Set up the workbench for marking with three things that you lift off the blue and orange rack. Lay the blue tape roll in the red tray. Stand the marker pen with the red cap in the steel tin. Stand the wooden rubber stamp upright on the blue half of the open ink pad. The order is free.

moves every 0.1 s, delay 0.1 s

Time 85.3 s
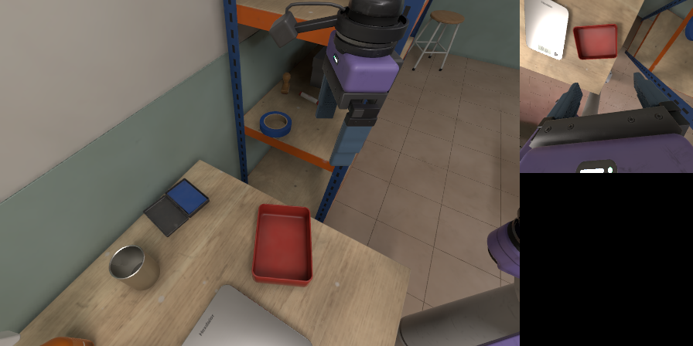C552 R528565317497600497497503600094e591504290

hold
R499503505501497500500
R497508513503492500494
R494514522506487500500
R492519532508481499491
R491522538508477498500
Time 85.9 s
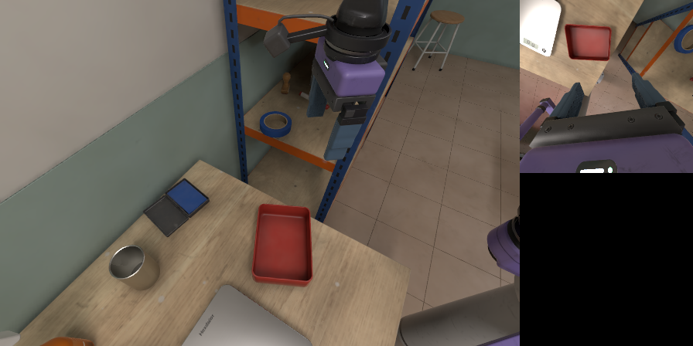C552 R526569324497600503482497598084e589505292

R490524541509475498495
R490525540509475498500
R491526540508475498496
R492526541508474497500
R491525540508474496495
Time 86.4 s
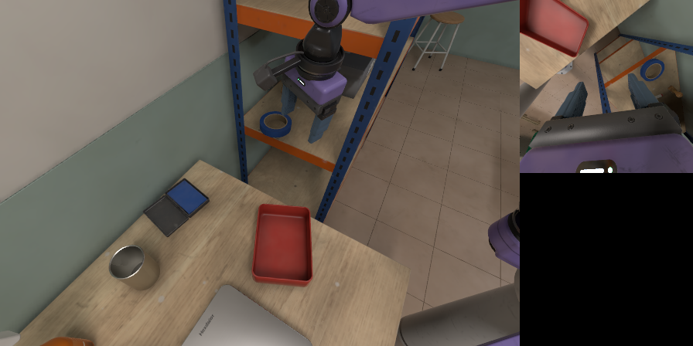C552 R521583346497598517439485578075e580509302

R491526539508474496500
R492526539508475496496
R493526539507475496500
R492526539507474496500
R492526538508474496500
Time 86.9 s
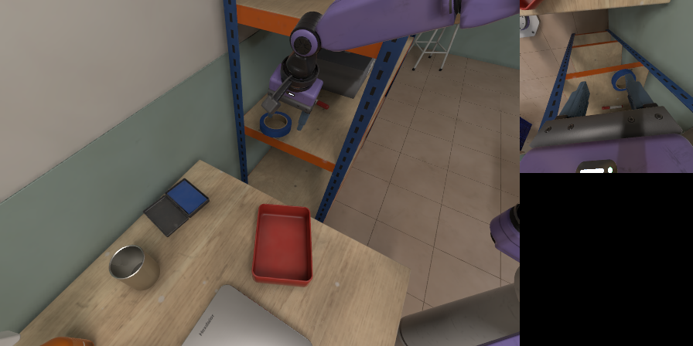C552 R517598368494596529409483537066e572517315

R493526537508474496500
R493526537508475496500
R493527537508475496500
R492527535508475496500
R493527533509475496500
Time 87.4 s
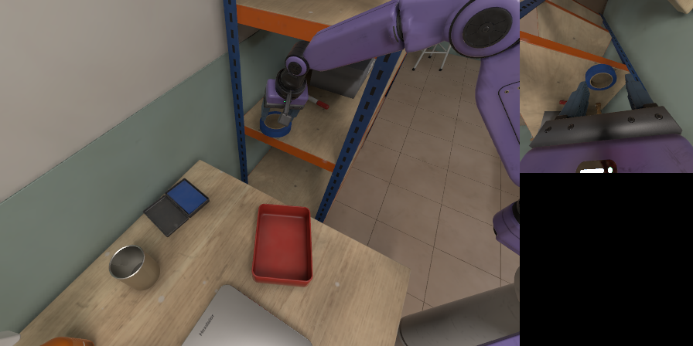C552 R513611387486592537401488493066e568528328

R494525529509477496500
R494522523508481497500
R495517516506486498500
R497512511504490499500
R498506506502494499500
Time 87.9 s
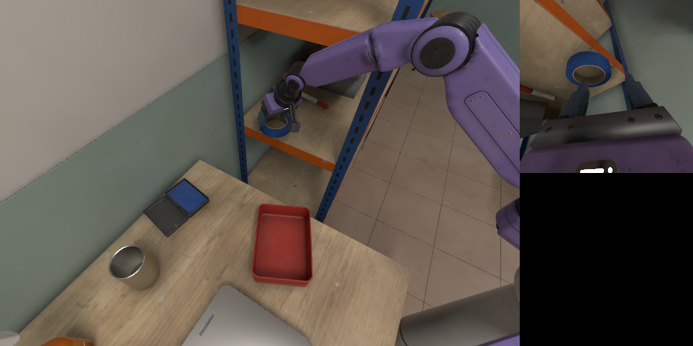C552 R510624402476587543412499453066e566540337

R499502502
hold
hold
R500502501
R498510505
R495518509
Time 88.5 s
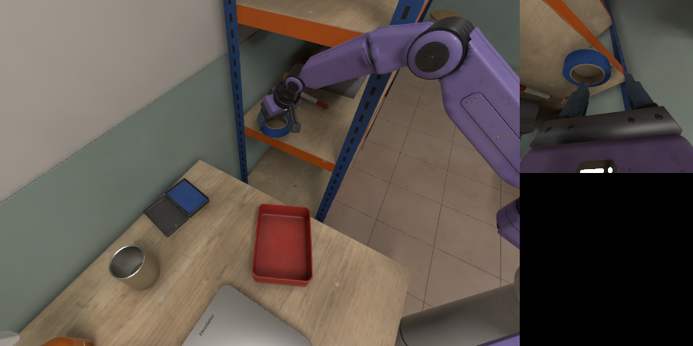C552 R509625403475587543413500450066e566542339

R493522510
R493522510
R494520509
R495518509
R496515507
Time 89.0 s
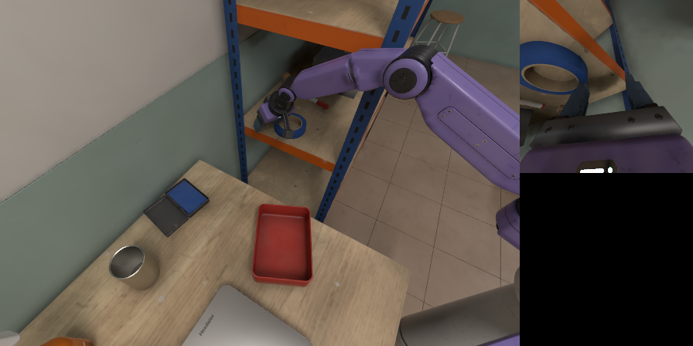C552 R506636407475587543413500450066e563554343

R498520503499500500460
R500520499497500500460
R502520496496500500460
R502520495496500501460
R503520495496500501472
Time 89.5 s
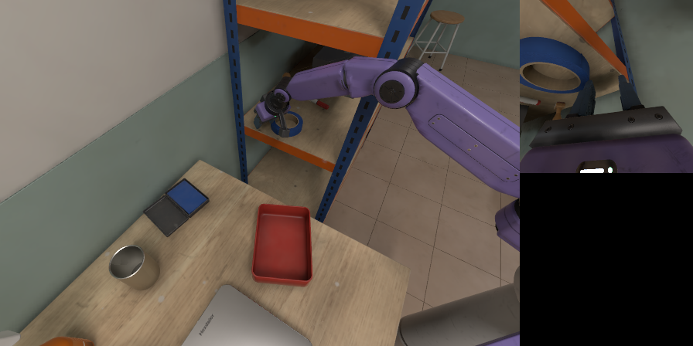C552 R504637412476585546414503450028e561558343

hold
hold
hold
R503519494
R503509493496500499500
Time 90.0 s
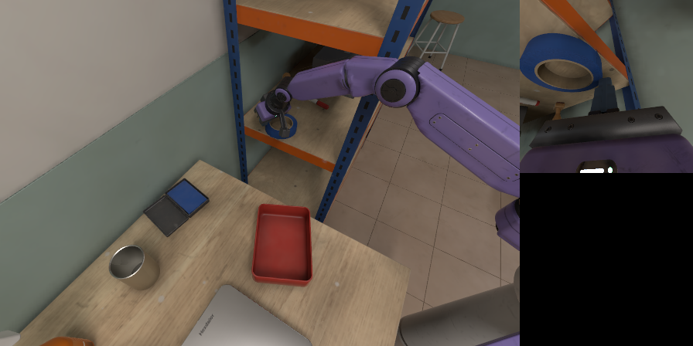C552 R504636412474585546414501450000e562558344

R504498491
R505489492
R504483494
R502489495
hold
